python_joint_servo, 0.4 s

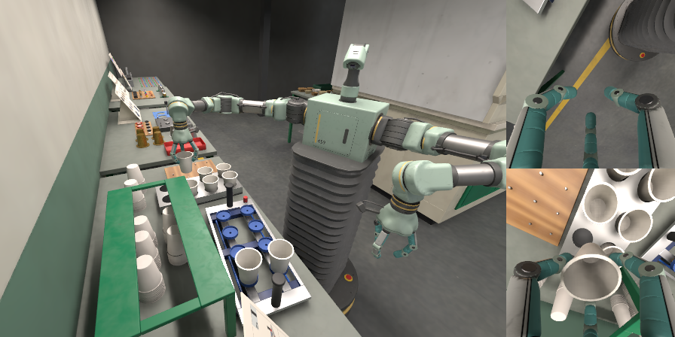R joints 85 72 -77 81 -134 121 82, 461 -543 203, 0 0 -100, 42 91 0, 62, tips 0 -39 146, 34 20 146, -34 19 146. L joints 115 64 -118 124 -113 95 -108, 390 319 193, 0 0 -100, -72 -69 0, 48, tips 0 32 146, 27 -16 147, -28 -16 147. Torso joints 388. Base. Camera 992 335 708, -66 -57 -49, -66 75 2
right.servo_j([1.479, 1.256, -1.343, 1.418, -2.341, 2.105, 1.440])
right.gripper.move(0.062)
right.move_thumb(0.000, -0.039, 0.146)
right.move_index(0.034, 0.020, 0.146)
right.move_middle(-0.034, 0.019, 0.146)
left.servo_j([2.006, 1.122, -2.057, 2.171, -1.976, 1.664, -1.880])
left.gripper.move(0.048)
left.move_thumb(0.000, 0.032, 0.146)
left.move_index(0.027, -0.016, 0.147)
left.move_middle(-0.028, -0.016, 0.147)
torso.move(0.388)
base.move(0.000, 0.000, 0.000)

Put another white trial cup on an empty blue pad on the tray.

right.servo_j([1.567, 1.096, -1.332, 1.552, -2.399, 2.273, 1.637])
right.gripper.move(0.048)
right.move_thumb(0.000, -0.037, 0.147)
right.move_index(0.032, 0.018, 0.146)
right.move_middle(-0.031, 0.019, 0.146)
left.move_index(0.027, -0.017, 0.147)
